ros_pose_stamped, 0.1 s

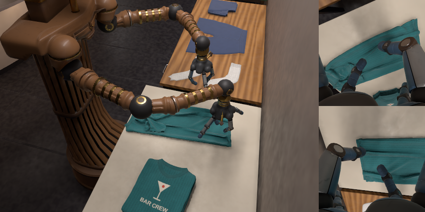R 891 -157 979, 9 0 -100, -72 69 -7, 45, tips 0 -32 179, 146 0 157, 0 32 178, -146 0 157. L 725 141 1017, 8 2 -100, 91 40 8, 45, tips 0 32 179, 146 0 157, 0 -32 179, -141 0 162. Base. Camera 814 -1178 2131, -18 67 -72, 96 26 0
right_pose: {position: {x: 0.8909, y: -0.1572, z: 0.9791}, orientation: {x: -0.395, y: 0.917, z: -0.017, w: 0.044}}
right_gripper: {position: 0.0446}
right_thumb: {thumb_x: 0.0000, thumb_y: -0.0322, thumb_z: 0.1790}
right_index: {index_x: 0.1462, index_y: 0.0000, index_z: 0.1572}
right_middle: {middle_x: -0.0003, middle_y: 0.0320, middle_z: 0.1784}
right_ring: {ring_x: -0.1457, ring_y: 0.0000, ring_z: 0.1574}
left_pose: {position: {x: 0.7254, y: 0.1411, z: 1.0171}, orientation: {x: 0.547, y: 0.836, z: 0.028, w: 0.028}}
left_gripper: {position: 0.0447}
left_thumb: {thumb_x: 0.0000, thumb_y: 0.0320, thumb_z: 0.1786}
left_index: {index_x: 0.1461, index_y: 0.0000, index_z: 0.1573}
left_middle: {middle_x: 0.0000, middle_y: -0.0323, middle_z: 0.1787}
left_ring: {ring_x: -0.1407, ring_y: 0.0000, ring_z: 0.1623}
base: {forward: 0.0000, left: 0.0000, turn_left: 0.000}

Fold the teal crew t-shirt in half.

right_pose: {position: {x: 0.8977, y: -0.1510, z: 0.9819}, orientation: {x: -0.441, y: 0.896, z: -0.024, w: 0.050}}
right_gripper: {position: 0.0449}
right_thumb: {thumb_x: 0.0000, thumb_y: -0.0320, thumb_z: 0.1788}
right_index: {index_x: 0.1464, index_y: 0.0000, index_z: 0.1571}
right_middle: {middle_x: -0.0003, middle_y: 0.0324, middle_z: 0.1786}
right_ring: {ring_x: -0.1463, ring_y: 0.0000, ring_z: 0.1570}
left_pose: {position: {x: 0.7661, y: 0.1351, z: 1.0136}, orientation: {x: 0.607, y: 0.793, z: 0.038, w: 0.035}}
left_gripper: {position: 0.0449}
left_thumb: {thumb_x: 0.0000, thumb_y: 0.0322, thumb_z: 0.1786}
left_index: {index_x: 0.1456, index_y: 0.0000, index_z: 0.1574}
left_middle: {middle_x: 0.0000, middle_y: -0.0322, middle_z: 0.1791}
left_ring: {ring_x: -0.1461, ring_y: 0.0000, ring_z: 0.1575}
base: {forward: 0.0000, left: 0.0001, turn_left: 0.000}
